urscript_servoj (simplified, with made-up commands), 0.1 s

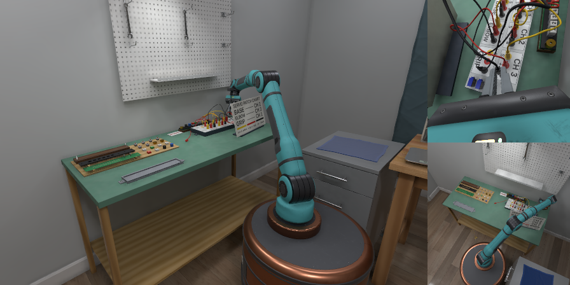R joints 31 35 68 25 111 37, 798 -338 846, -27 61 -74, 91 41 1, 10. Base. Camera -418 1000 1252, 68 -65 -34, -70 -72 -2
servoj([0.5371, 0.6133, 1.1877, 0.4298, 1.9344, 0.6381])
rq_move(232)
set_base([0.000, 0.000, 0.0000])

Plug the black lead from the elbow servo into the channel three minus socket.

servoj([0.5350, 0.6349, 1.1907, 0.4330, 1.9259, 0.6399])
rq_move(239)
set_base([0.000, 0.000, 0.0001])
